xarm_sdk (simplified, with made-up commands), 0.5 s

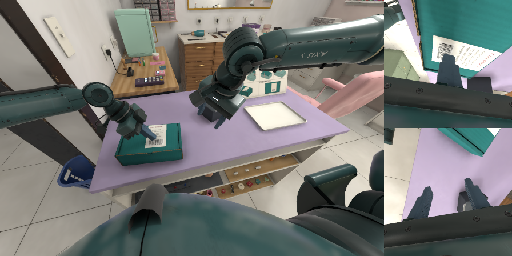R 391 -149 188, 28 10 -96, 77 57 28, 59. L 443 46 96, -7 -47 -88, 99 -14 0, 0. Base. Head -14 46. Camera 108 -20 458, 68 -17 -72, -25 -97 0
right.set_servo_cartesian([390.9, -149.2, 188.1, 163.5, 4.8, 125.2])
right.set_gripper_position(460)
left.set_servo_cartesian([442.8, 46.1, 95.8, -179.8, 28.6, 82.1])
left.set_gripper_position(0)
base.move(0.0, 0.0, 0.0)
head.move(-14.4, 45.7)

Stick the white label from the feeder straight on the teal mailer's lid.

right.set_servo_cartesian([390.6, -149.2, 188.5, 163.5, 4.8, 125.2])
left.set_servo_cartesian([430.0, 48.1, 85.5, -179.9, 28.6, 82.0])
left.set_gripper_position(2)
base.move(-0.1, 0.0, 0.0)
